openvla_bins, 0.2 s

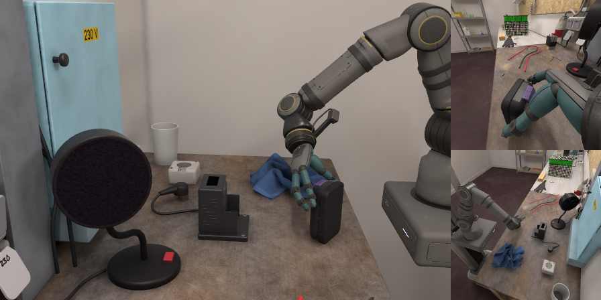R 196 88 864, 54 82 -18, -65 26 -72, 81, tips 13 -19 99, 18 94 102, 3 98 101. Camera 447, 1 -95 -31

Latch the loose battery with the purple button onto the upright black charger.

129 128 128 158 116 161 255 128 128 128 128 128 128 128 128 128
